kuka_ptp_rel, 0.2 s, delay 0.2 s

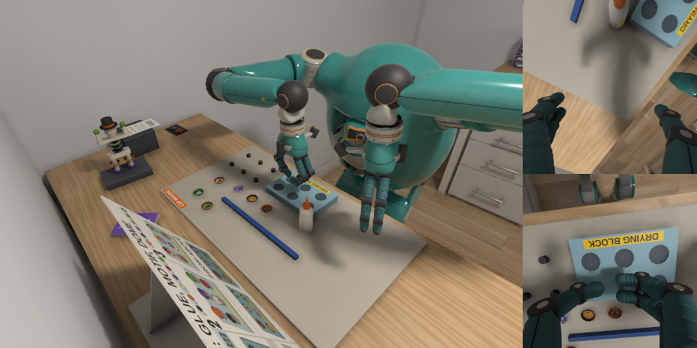R joints 112 43 -64 113 96 -98 8, 405 -15 57, -1 0 -100, 6 100 -1, 14, tips 0 -16 129, 12 15 130, -12 15 130. L joints 133 83 -84 120 -68 95 -89, 420 231 138, -1 8 -100, -90 -43 -3, 126, tips 0 72 145, 12 -71 146, -12 -71 147. Torso joints 381. Base. Camera 880 443 557, -51 -63 -59, -75 66 -5

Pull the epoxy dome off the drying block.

R: PTP_REL {A1 1.00, A2 -4.39, A3 -0.77, A4 -5.86, A5 -1.04, A6 0.14, A7 -2.07}
R: GRIP(12.0)
L: PTP_REL {A1 -1.92, A2 4.02, A3 0.08, A4 -1.52, A5 -0.35, A6 -0.50, A7 -2.70}
